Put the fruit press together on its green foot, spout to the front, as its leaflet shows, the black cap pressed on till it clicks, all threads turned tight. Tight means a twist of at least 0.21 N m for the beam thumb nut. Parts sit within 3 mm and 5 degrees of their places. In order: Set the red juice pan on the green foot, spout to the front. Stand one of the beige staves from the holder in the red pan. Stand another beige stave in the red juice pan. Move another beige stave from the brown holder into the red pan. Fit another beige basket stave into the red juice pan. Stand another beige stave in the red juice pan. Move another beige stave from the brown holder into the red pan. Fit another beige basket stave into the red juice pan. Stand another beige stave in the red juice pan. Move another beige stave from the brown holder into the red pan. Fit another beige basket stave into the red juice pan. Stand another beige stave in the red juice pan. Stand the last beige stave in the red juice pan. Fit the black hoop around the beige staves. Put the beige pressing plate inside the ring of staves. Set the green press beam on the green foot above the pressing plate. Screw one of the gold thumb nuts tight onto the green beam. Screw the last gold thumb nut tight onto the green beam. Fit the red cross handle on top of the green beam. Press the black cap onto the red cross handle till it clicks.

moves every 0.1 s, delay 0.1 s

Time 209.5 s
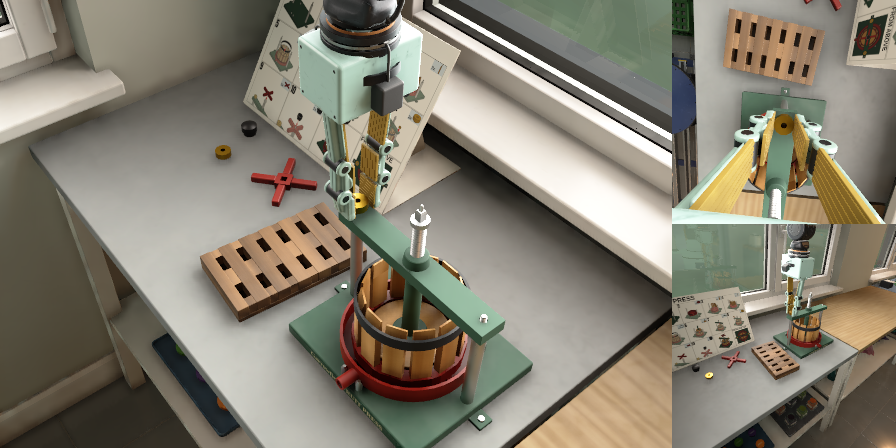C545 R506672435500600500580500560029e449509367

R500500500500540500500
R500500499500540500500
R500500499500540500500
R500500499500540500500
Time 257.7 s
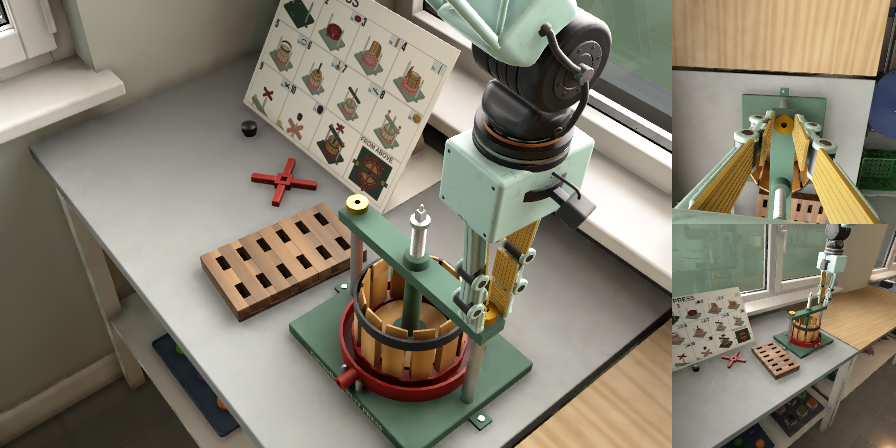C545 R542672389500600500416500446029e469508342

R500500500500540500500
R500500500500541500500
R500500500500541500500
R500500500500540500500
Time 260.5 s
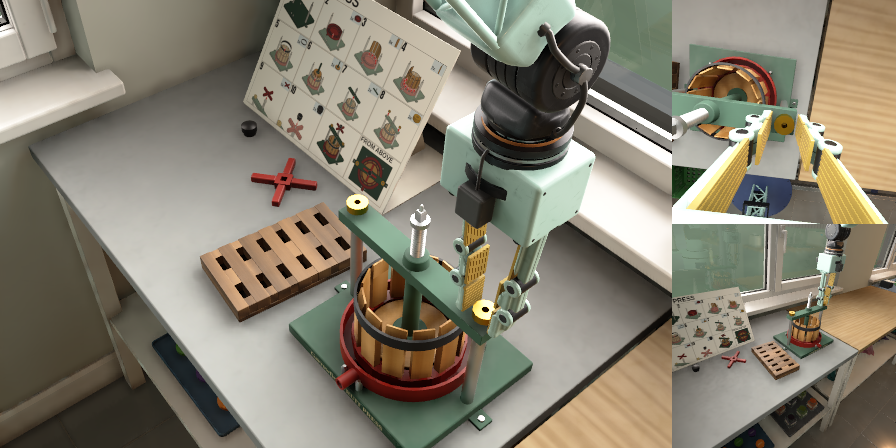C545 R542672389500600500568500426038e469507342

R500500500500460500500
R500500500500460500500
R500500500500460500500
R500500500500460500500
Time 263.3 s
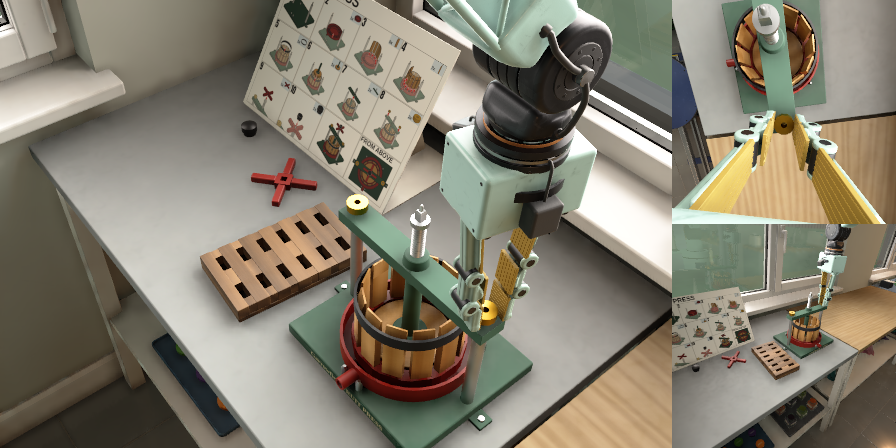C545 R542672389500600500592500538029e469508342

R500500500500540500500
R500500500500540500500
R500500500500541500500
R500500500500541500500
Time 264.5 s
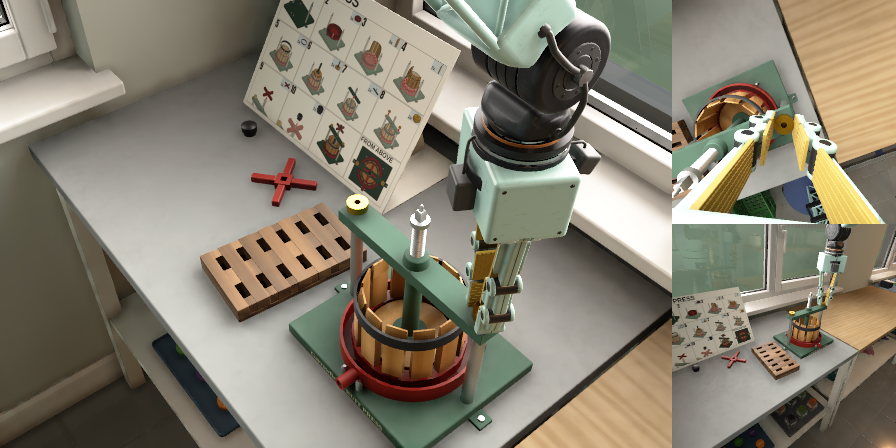C545 R542672389500600500506500400029e469508342

R500500500500540500500
R500500500500541500500
R500500500500541500500
R500500500500540500500
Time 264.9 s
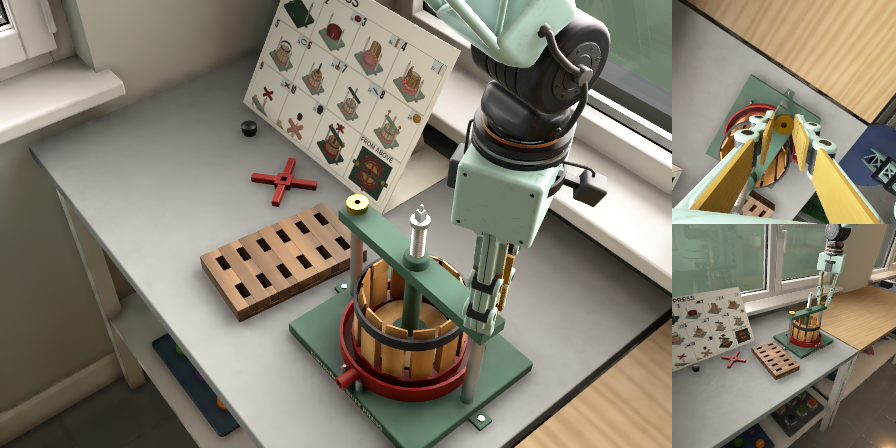C545 R542672389500600500447500415029e469508342

R500500500500540500500
R500500500500541500500
R500500500500541500500
R500500500500540500500
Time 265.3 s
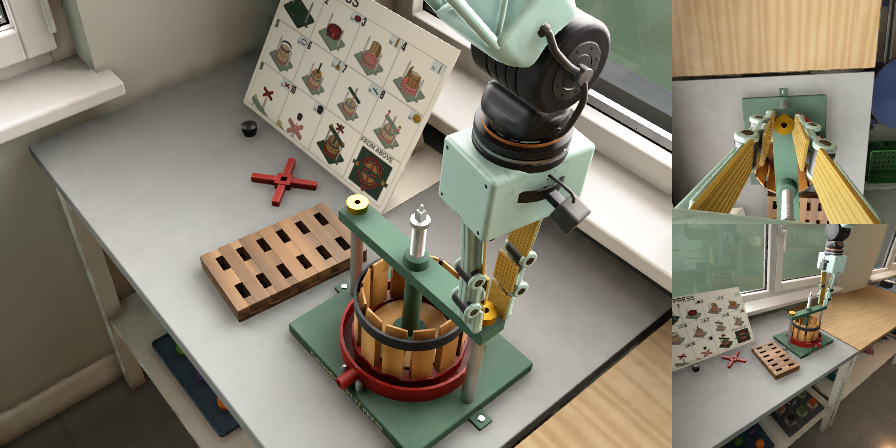C545 R542672389500600500408500461029e469508342

R500500500500540500500
R500500500500540500500
R500500500500540500500
R500500500500540500500
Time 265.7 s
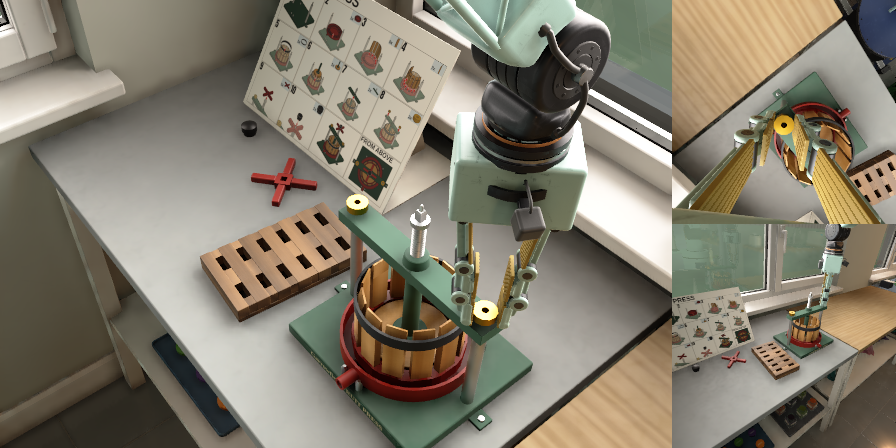C545 R542672389500600500402500520029e469508342

R500500500500539500500
R500500500500526500500
hold
hold
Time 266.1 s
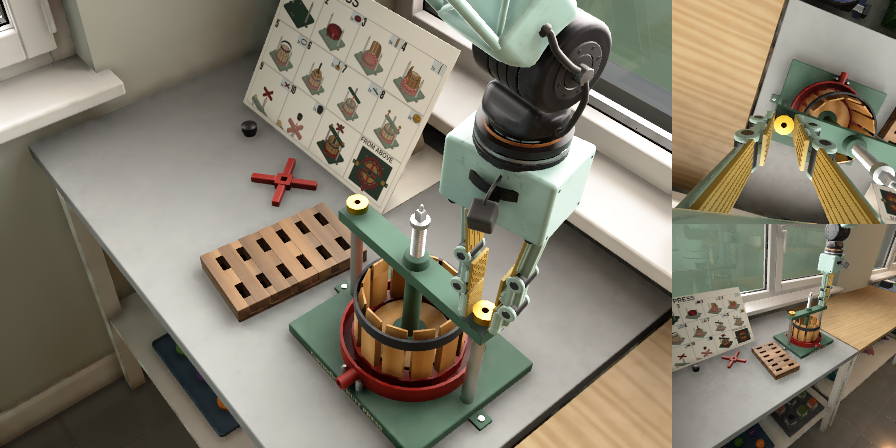C545 R542672389500600500425500566029e469508342

hold
R500500500500483500510
R500500500500466500500
R500500500500459500500
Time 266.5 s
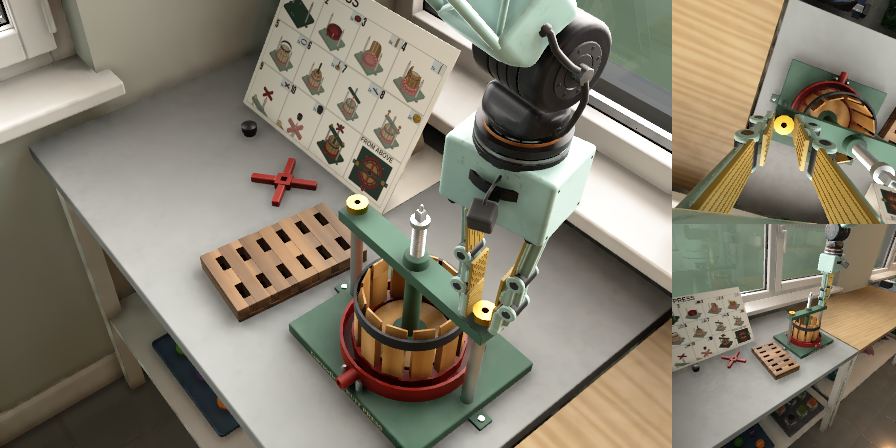C545 R542672389500600500424500565029e469508342

R500500500500459500500
R500500500500460500500
R500500500500460500500
R500500500500460500500
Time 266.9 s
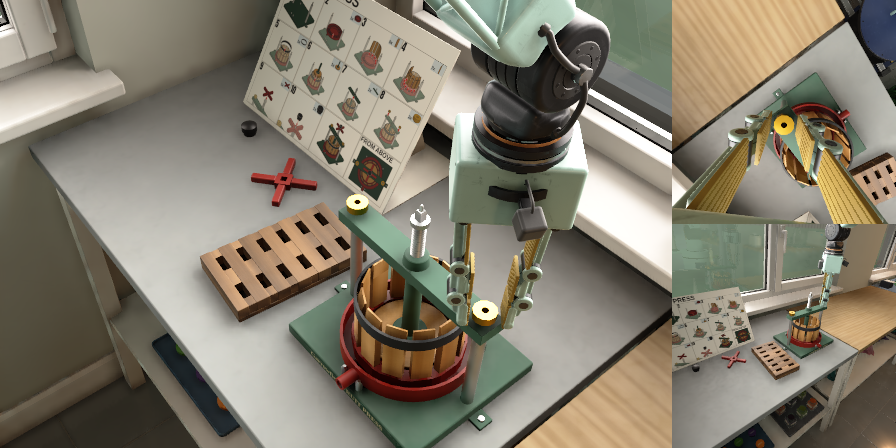C545 R542672389500600500400500503039e469508342

R500500500500459500500
R500500500500459500500
R500500500500460500500
R500500500500460500500
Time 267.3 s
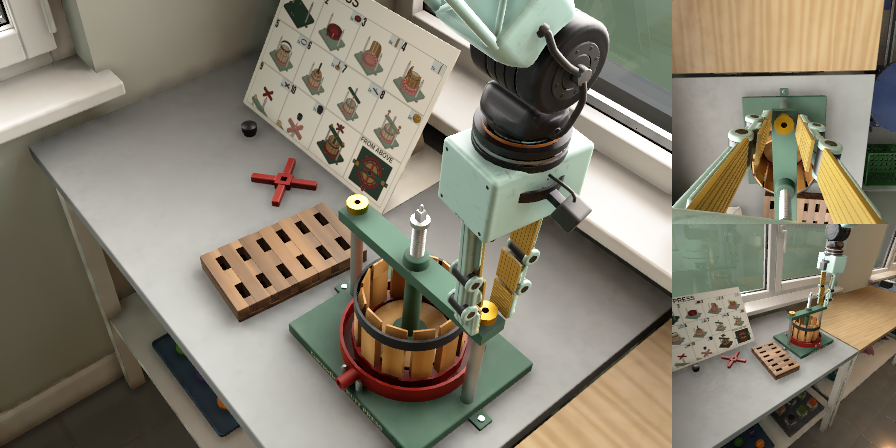C545 R542672389500600500417500445039e469508342

R500500500500460500500
R500500500500460501500
R500500500500460500500
R501500500500460500500
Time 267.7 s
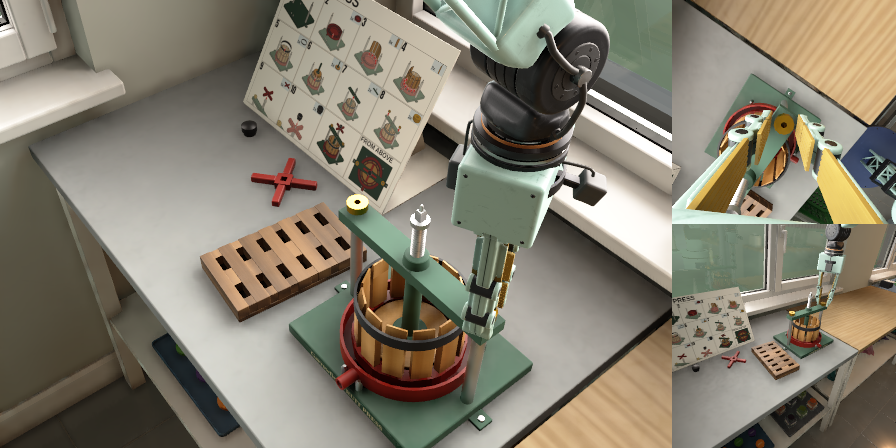C545 R542672389500600500463500407039e469508342

R500499500500460500500
R500500500500459500500
R500500500500459500500
R500500500500460500500
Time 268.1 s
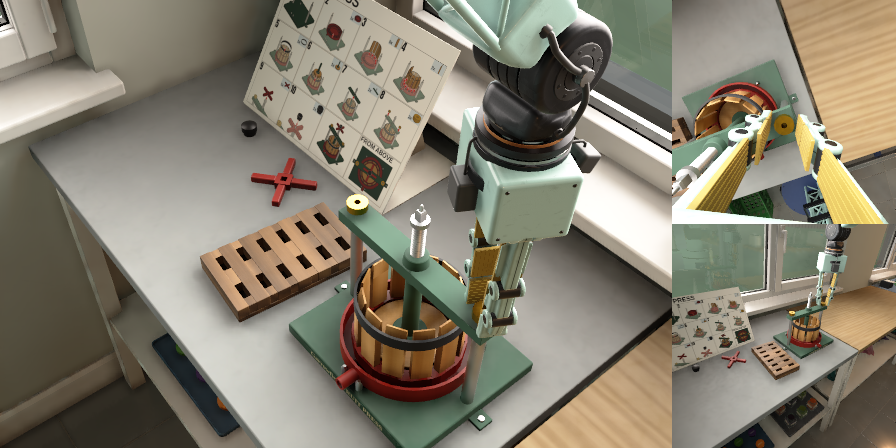C545 R542672389500600500523500403039e469508342

R500501500499460500500
R500500500500460500500
R500500500500460500500
R500500499500460500500
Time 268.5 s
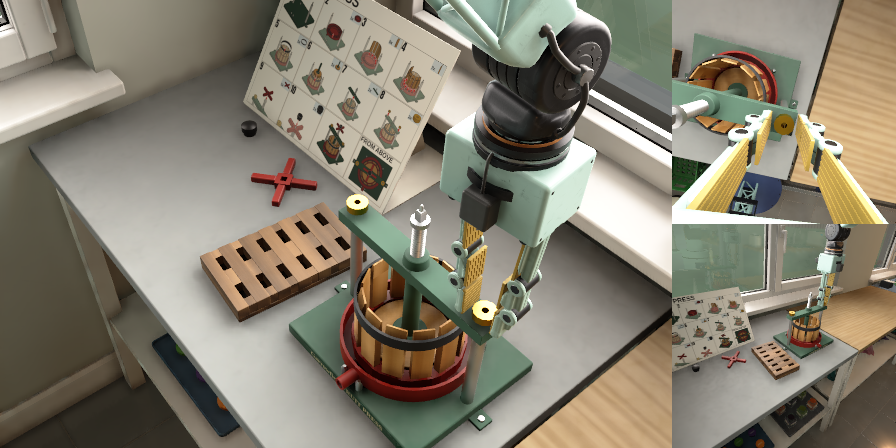C545 R542672389500600500575500434039e469508342

R500500500500460500500
R500500500500460500500
R500500500500459500500
R500500500500459500500
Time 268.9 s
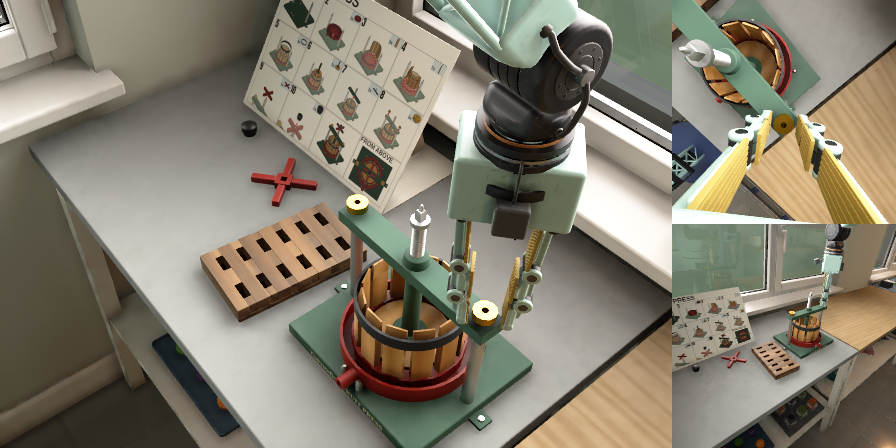C545 R542672389500600500599500488039e469508342

R500500500500460500500
R500500500500460500500
R500500500500460500500
R500500500500460500500
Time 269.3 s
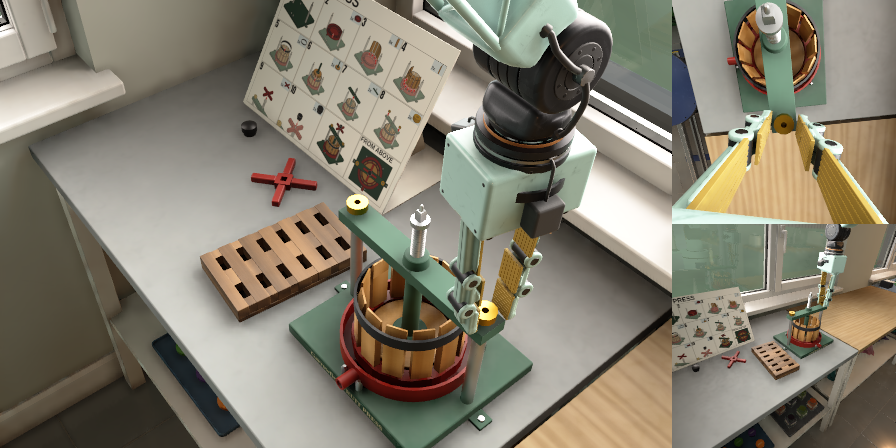C545 R542672389500600500588500548039e469508342

R500500500500460500500
R500500500500460500500
R500500500500459500500
R500500500500459500500
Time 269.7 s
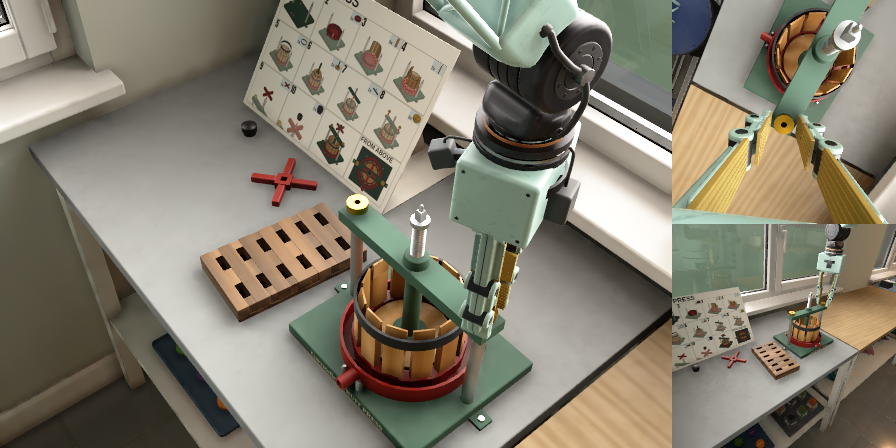C545 R542672389500600500545500589039e469508342

R500500500500460500500
R500500500500460500500
R500500500500473500479
R500500500500504500500
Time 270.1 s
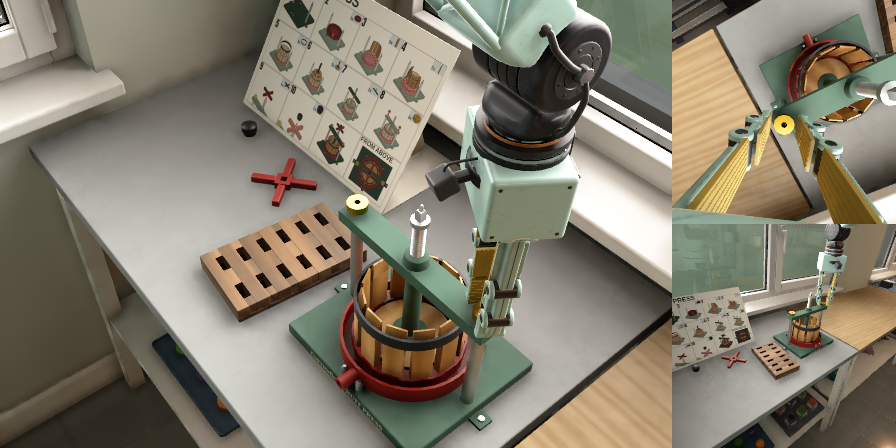C545 R542672389500600500485500599039e469508342

R500500500500530500500
R500500500500541500500
R500500500500542500500
R500500500500542500500
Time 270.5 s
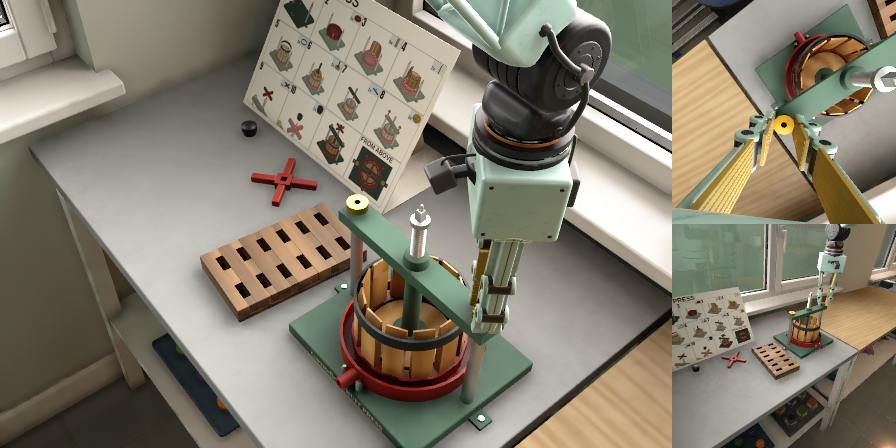C545 R542672389500600500506500600029e469508342

R500500500500542500500
R500500500500541500500
R500500500500541500500
R500500500500541500500
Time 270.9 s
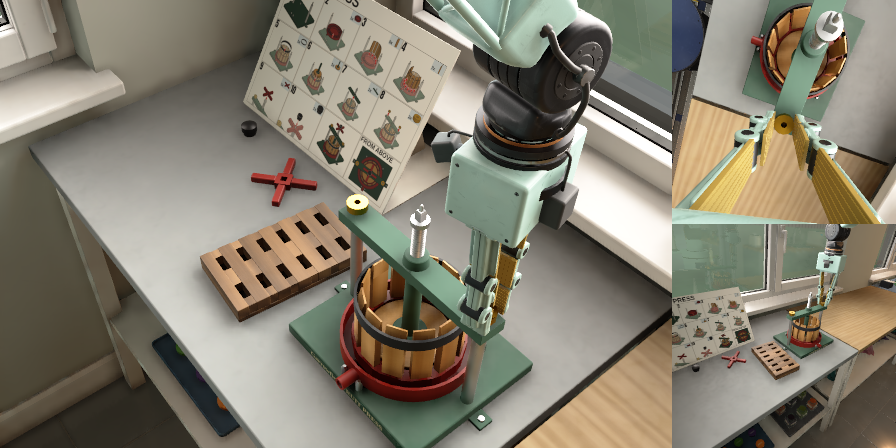C545 R542672389500600500569500572029e469508342

R500500500500541500500
R500500500500541500500
R500500500500541499500
R500500500500541499500
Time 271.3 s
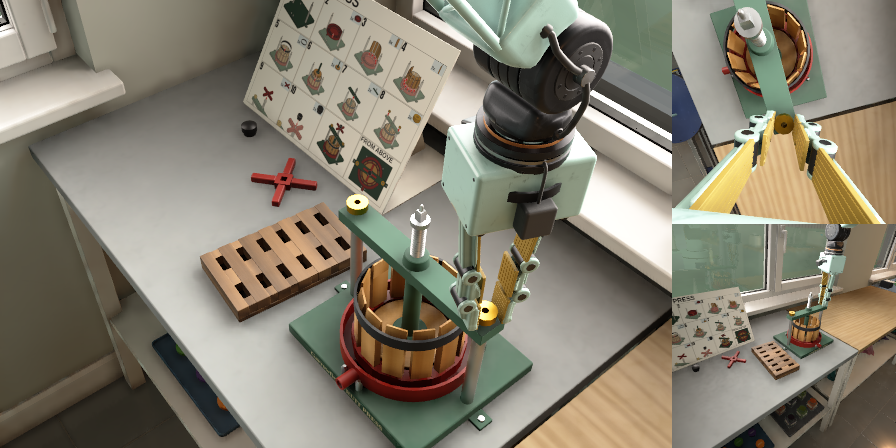C545 R542672389500600500598500518029e469508342

R500500500500541500500
R500500500500541500500
R500500500500542500500
R500500500500542500500
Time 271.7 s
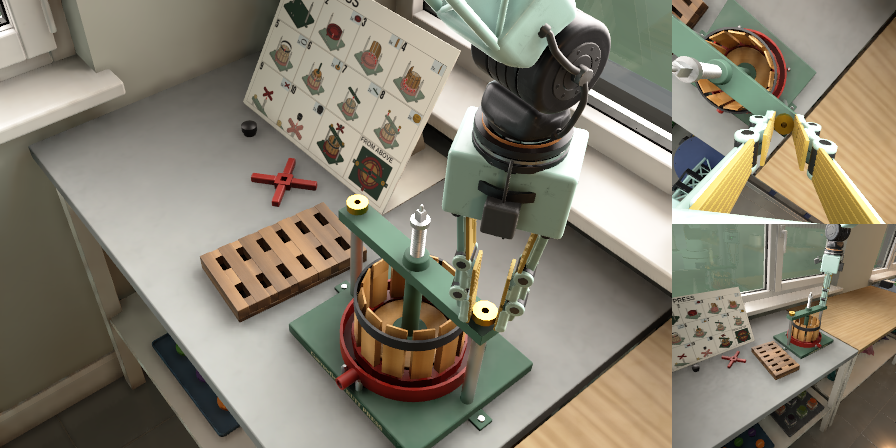C545 R542672389500600500591500457028e469508342

R500500500500541500500
R500500500500541500500
R500500500500541500500
R500500500500541500500
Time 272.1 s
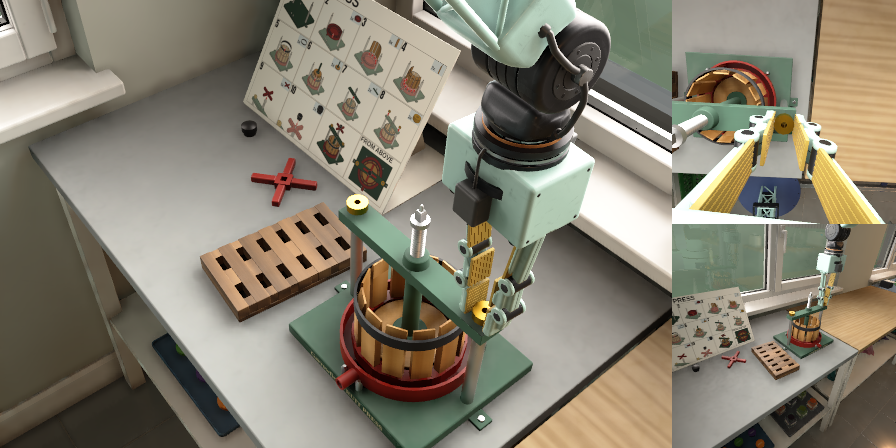C545 R542672389500600500555500416028e469508342

R500500500500539500500
R500500500500526500500
hold
hold
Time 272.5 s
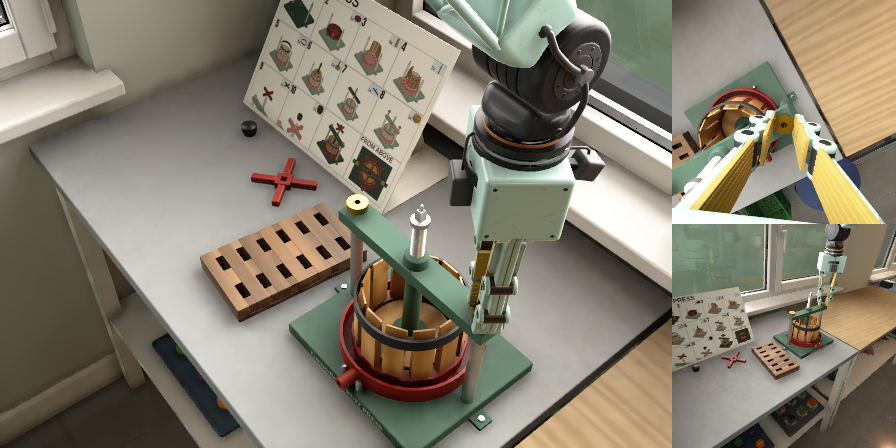C545 R542672389500600500498500400029e469508342

hold
R500500500500513500500
R500500500500524500500
R501500500500529500500
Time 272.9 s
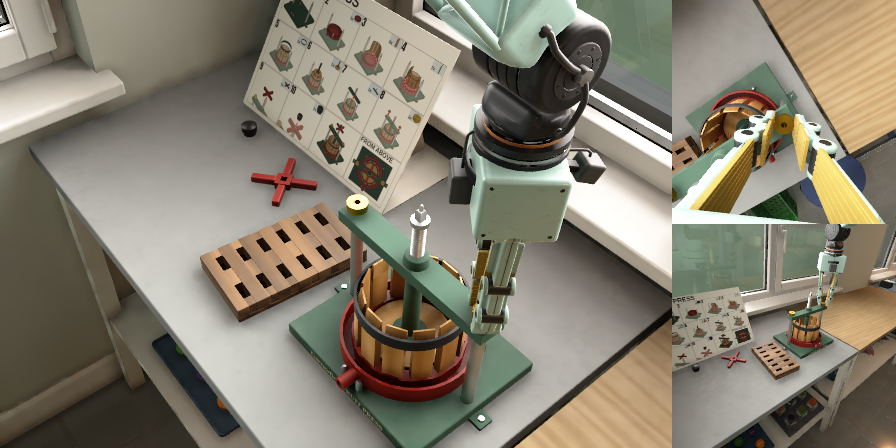C545 R542672389500600500495500400029e469508342

R500500500500529500500
R500500500500528500500
R500500500500527499500
R500500500500527499500
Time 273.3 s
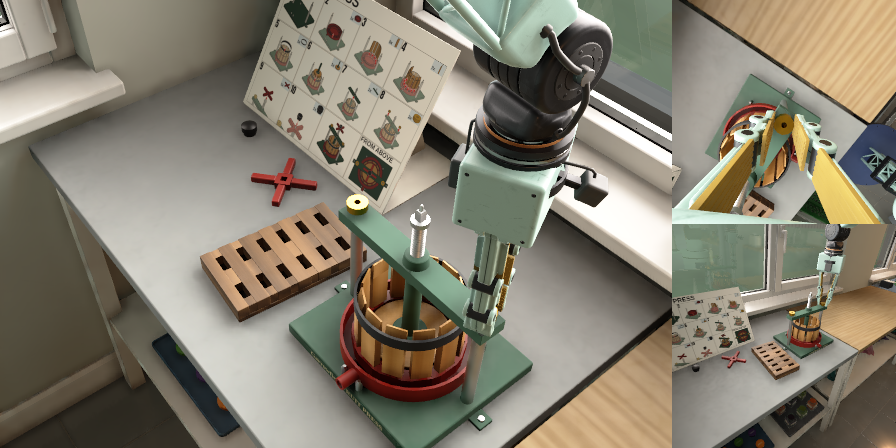C545 R542672389500600500450500413029e469508342

R500500500500528500500
R500500500500529500500
R500500500500528500490
R500500500501521500490
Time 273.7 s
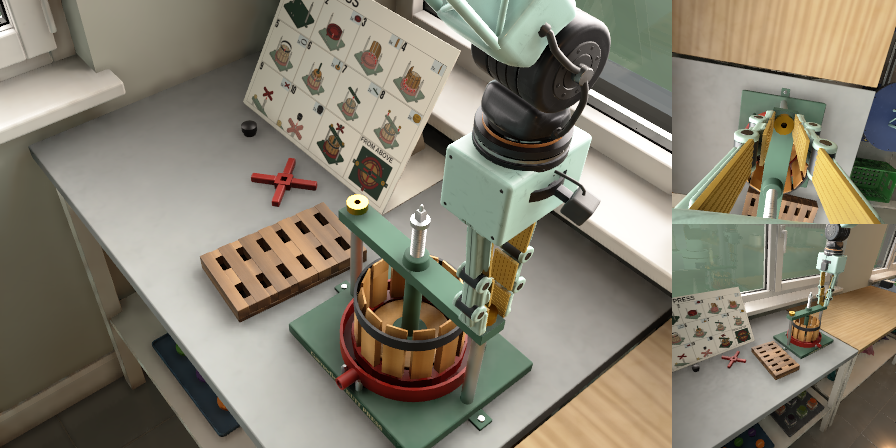C545 R542672389500600499420500440029e469508342

R500500500501514500490
R500500500500511500500
R500500500499510500500
R500500500500509500500
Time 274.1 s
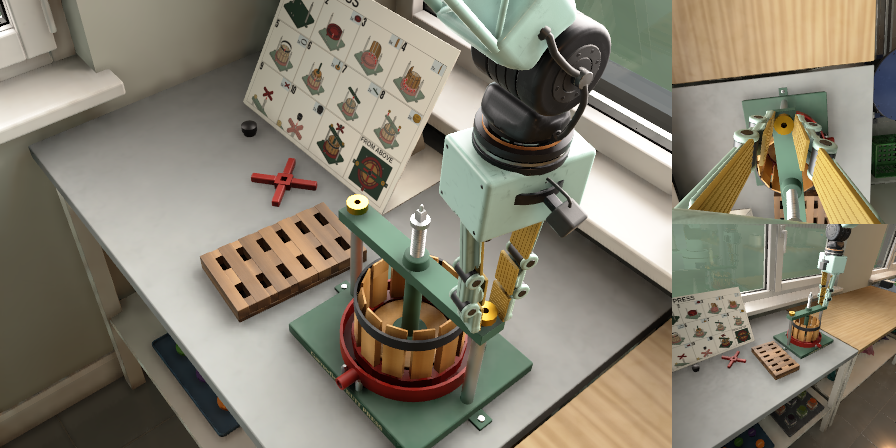C545 R542672389500600500408500462029e469508342

R500500500501510500500
R500500500500517500500
R500500500500523500500
R500500500500516500500
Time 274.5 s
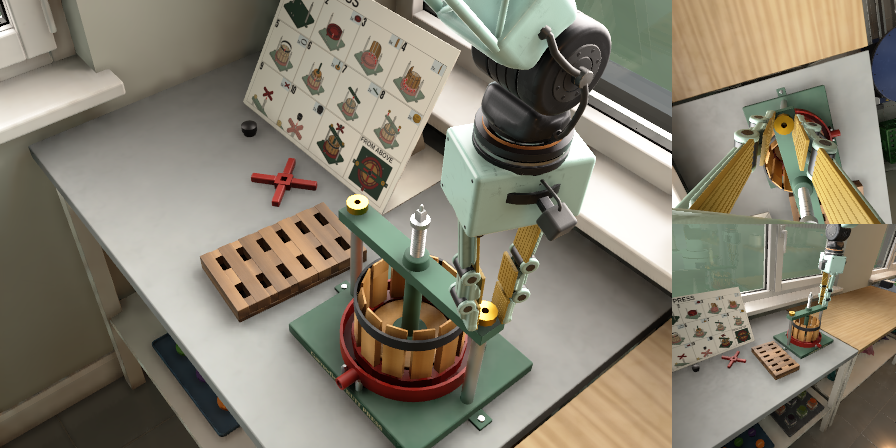C545 R542672389500600500402500479029e469508342

hold
R500500500500501500490
hold
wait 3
R500500500500513500500
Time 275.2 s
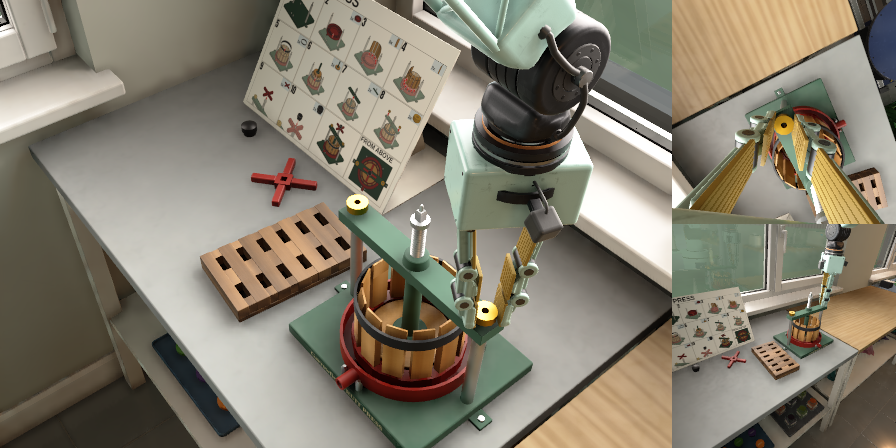C545 R542672389500600500400500493027e469508342

R500500500500525500500
R500500500500531500500
R500500500500531500490
R500500500500531500490
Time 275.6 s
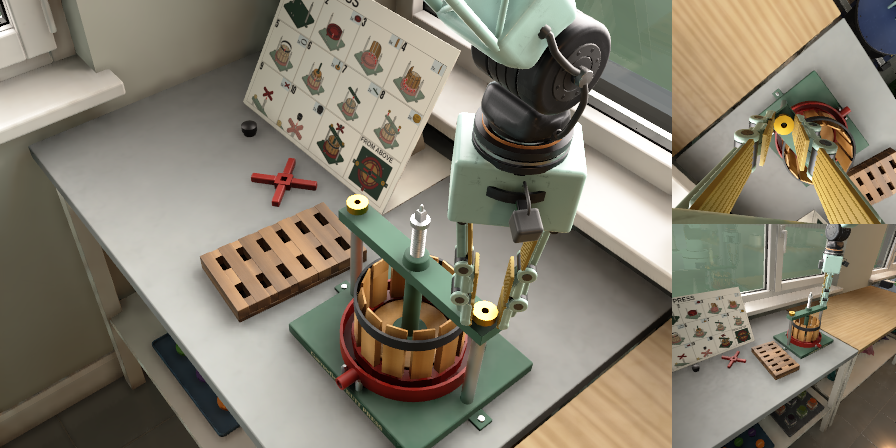C545 R542672389500600500402500521029e469508342

R500500500500531500490
R500500500500531500500
R500500500500528500500
R500500500500517500500
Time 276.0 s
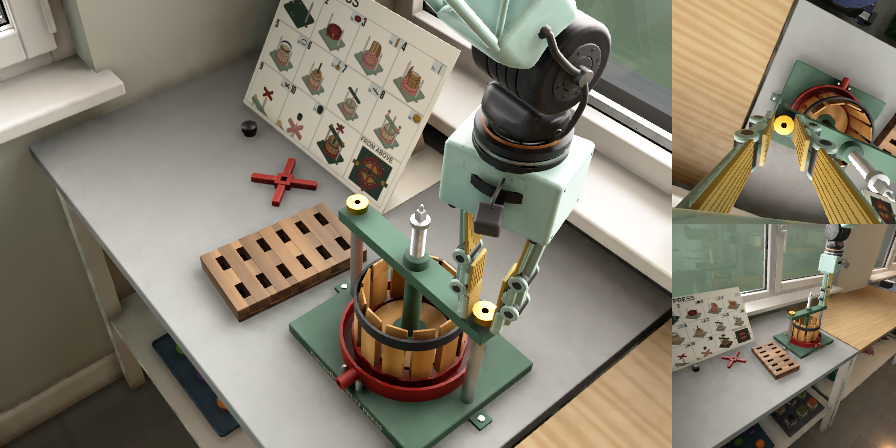C545 R542672389500600500422500562029e469508342

R500500500500505500490
R500500500500501500500
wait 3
R500500500500501500515
hold
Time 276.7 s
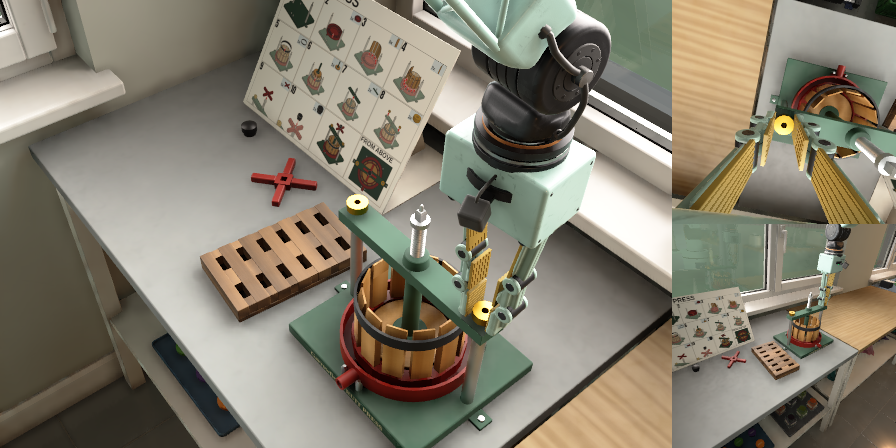C545 R542672389500600500431500573027e469508342

hold
hold
hold
hold
R500493500
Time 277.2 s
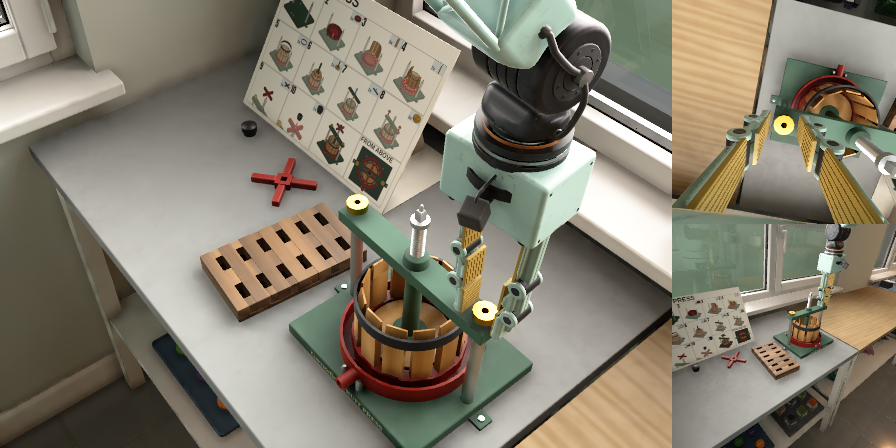C545 R542672389500600500432500573043e469508342

R500481500
R500466501
R499453502500498500500
R495450508500493500500
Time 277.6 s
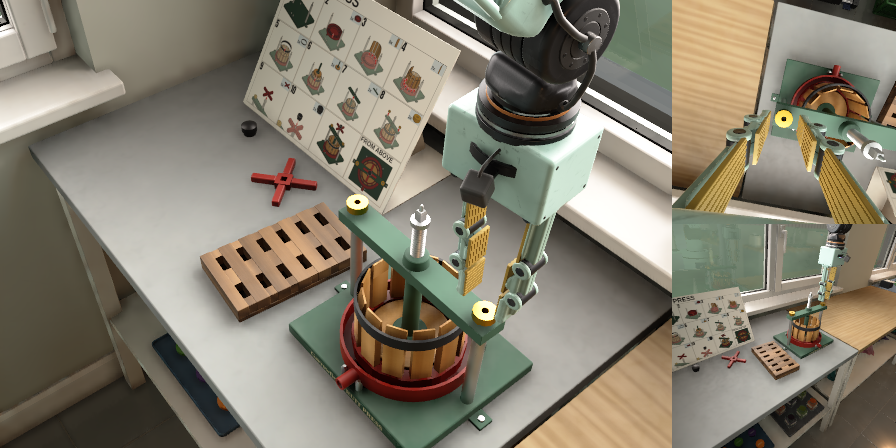C545 R542662389500600500432500573043e466504340

R489454518500486500500
R482467532499478501522
R476478543499469501500
R471489551499463501500
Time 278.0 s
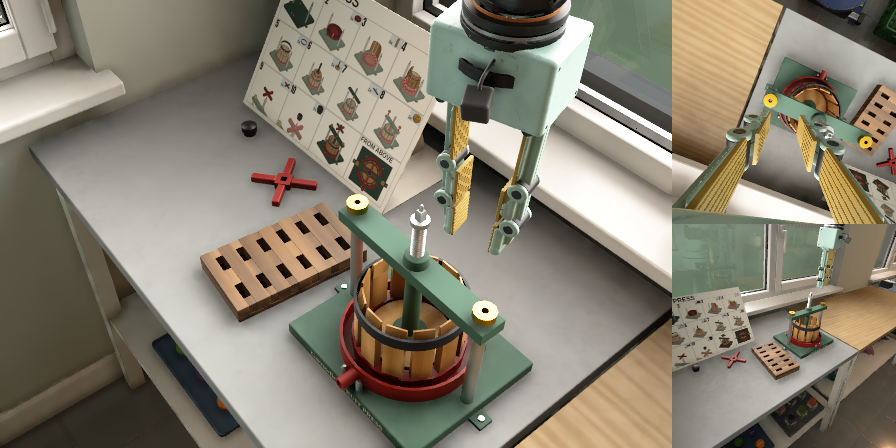C545 R536644399501600500416500554046e456498338

R469497554500461501500
R469504554500460501500
R469509553501460501500
R469513554501460501500
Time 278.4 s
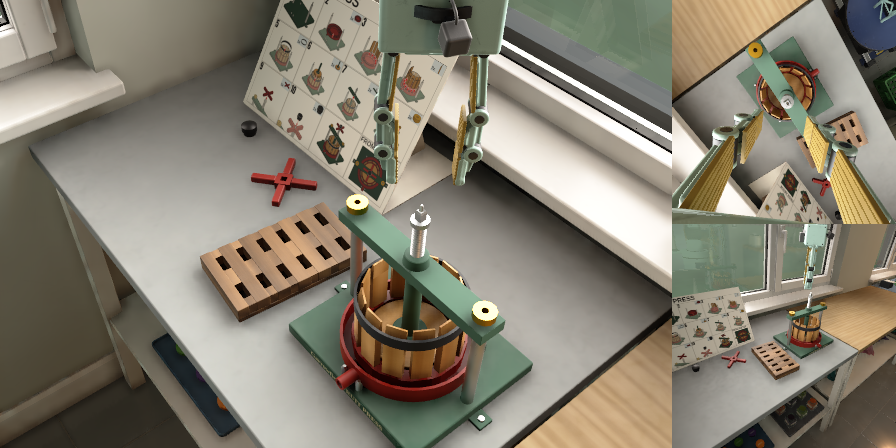C545 R523643421501600499400500498065e450499349

R469516554501460501500
R469522553501461501500
R470526552502462501500
R471530550502463501500
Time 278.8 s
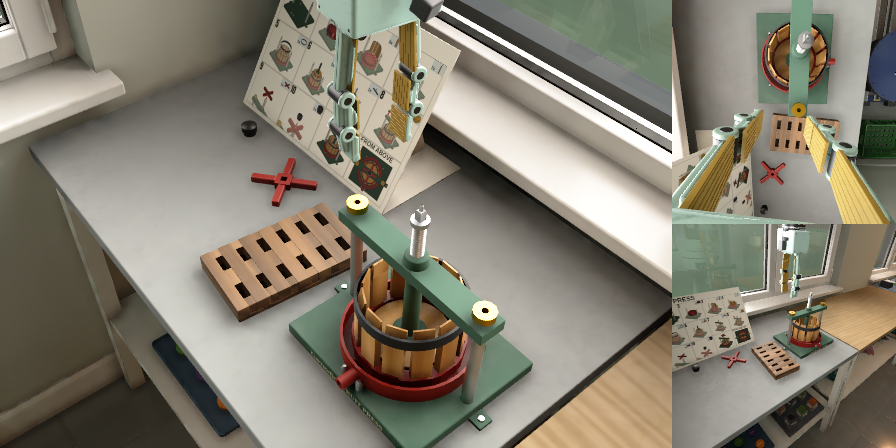C545 R511649441500600498414499448065e446505364

R473534549502464501500
R473538547502466501500
R475541544502468500500
R476544542502469500500
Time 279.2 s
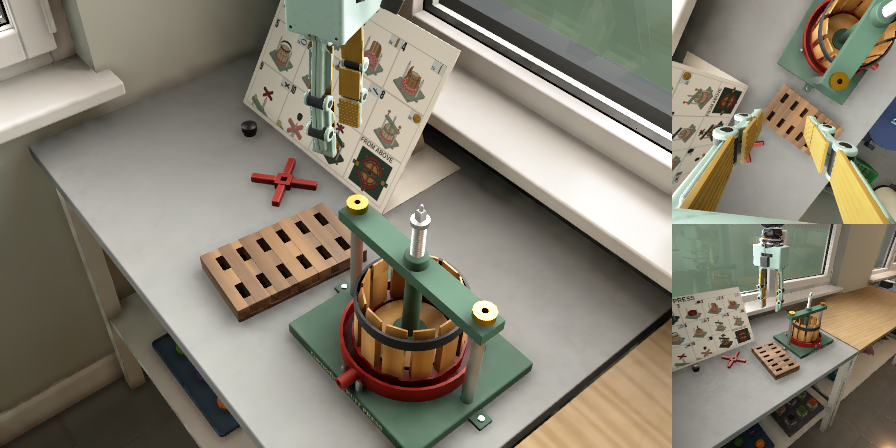C545 R498665464500600498458498409065e444516380

R477546541503470500500
R477548540502471501500
R477547539502471500500
R478548539502471500500
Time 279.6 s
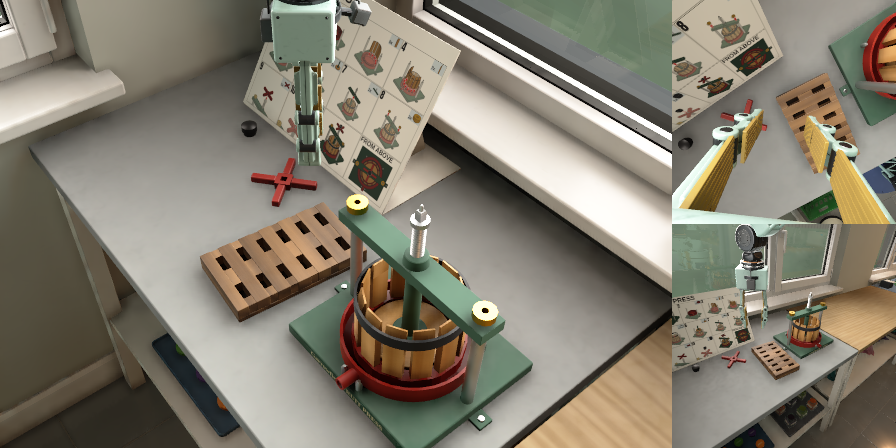C545 R487684481500600498502498400065e442530396

R478548538502471500500
R480547536503474500500
R482544531503478500500
R488536522503483500500
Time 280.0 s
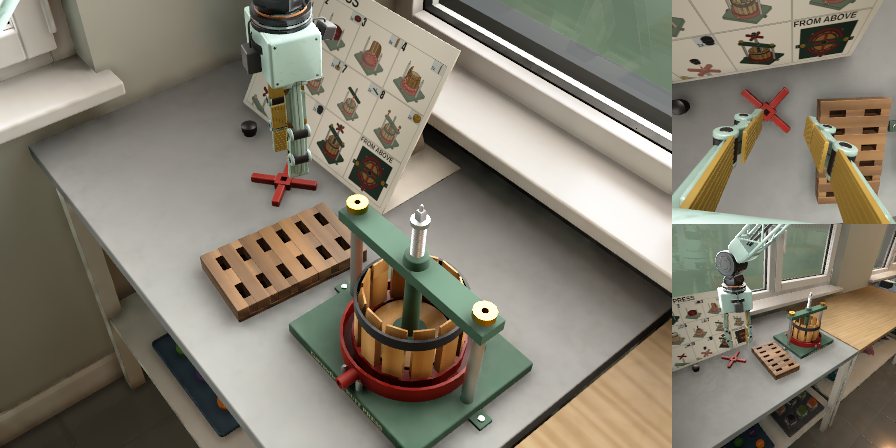C545 R478704497500600498542498409065e439547411

R493530514502489500500
R496519507502495500500
hold
R500501500
